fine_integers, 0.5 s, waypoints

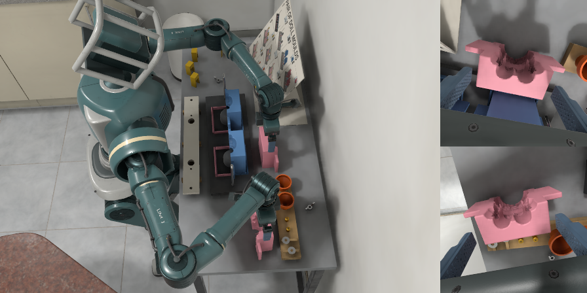R 344 -384 139, 0 0 -100, 10 99 0, 110. L 455 -94 137, 0 1 -100, -16 -99 -1, 110. Base. Camera 149 -899 1378, 9 54 -84, 97 -24 -5
34431,-38392,13941,-1643,-31362,-12,11000,45496,-9352,13656,-31255,2539,-43,11000,0,0,0

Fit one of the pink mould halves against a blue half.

34482,-38475,13941,-1647,-31368,-11,11000,45501,-9326,9468,-31254,2539,-35,11000,-19,18,0
